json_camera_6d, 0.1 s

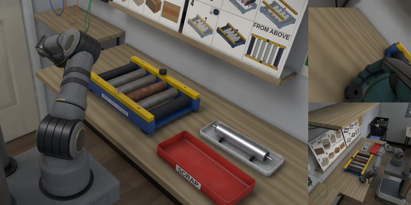R -321 -88 1431, -5 82 56, 75 -34 56, 29, tips 13 17 104, 18 59 105, 3 58 106. Base. Camera 766, 5 -83 -56
{"arm": {"position": [-0.321, -0.088, 1.431], "rotation": [-0.655, -0.455, 0.603, 0.754, -0.338, 0.564], "gripper": 0.029, "thumb": [0.013, 0.017, 0.104], "index": [0.018, 0.059, 0.105], "middle": [0.003, 0.058, 0.106]}, "base": [0.000, 0.000, 0.000]}

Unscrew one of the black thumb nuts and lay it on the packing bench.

{"arm": {"position": [-0.321, -0.095, 1.425], "rotation": [-0.655, -0.455, 0.603, 0.754, -0.338, 0.564], "gripper": 0.033, "thumb": [0.013, 0.013, 0.104], "index": [0.018, 0.063, 0.105], "middle": [0.003, 0.063, 0.106]}, "base": [0.000, 0.000, 0.000]}
